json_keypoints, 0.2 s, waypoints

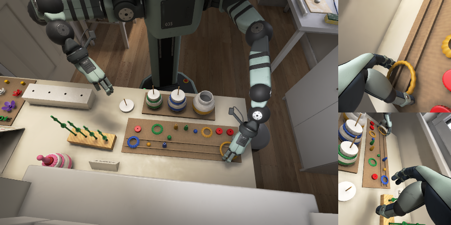R 391 -350 960, 0 0 -100, 86 52 0, 61, tips 12 2 104, 20 76 105, 5 76 105, -8 34 55. L 689 81 771, 1 0 -100, -71 70 -1, 73, tips 13 2 105, 20 -84 105, 5 -84 105, -8 -35 48. Base. Camera 817 -226 1478, -45 14 -88, 25 97 2
{"right": {"points": [391.3, -350.6, 1079.8, 356.4, -371.1, 959.8, 425.8, -329.3, 959.8], "thumb": [12.3, 2.4, 104.3], "index": [20.2, 75.7, 105.2], "middle": [4.9, 76.2, 105.0], "ring": [-8.0, 33.7, 55.3]}, "left": {"points": [687.4, 81.5, 891.1, 655.8, 113.4, 770.5, 722.1, 48.6, 771.6], "thumb": [12.6, 1.6, 104.5], "index": [20.1, -83.8, 105.1], "middle": [5.0, -83.7, 105.0], "ring": [-8.3, -34.6, 48.2]}, "base": [0.0, 0.0, 0.000]}

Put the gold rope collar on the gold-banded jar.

{"right": {"points": [391.4, -350.5, 1079.8, 356.4, -371.0, 959.8, 425.9, -329.2, 959.8], "thumb": [12.2, 2.6, 104.3], "index": [20.3, 76.2, 105.2], "middle": [4.9, 76.0, 105.0], "ring": [-8.0, 33.8, 54.8]}, "left": {"points": [687.0, 81.7, 892.2, 660.7, 108.5, 771.7, 716.4, 53.9, 772.7], "thumb": [12.6, -9.9, 104.9], "index": [20.0, -78.0, 106.4], "middle": [4.8, -80.3, 105.4], "ring": [-8.3, -35.6, 47.2]}}
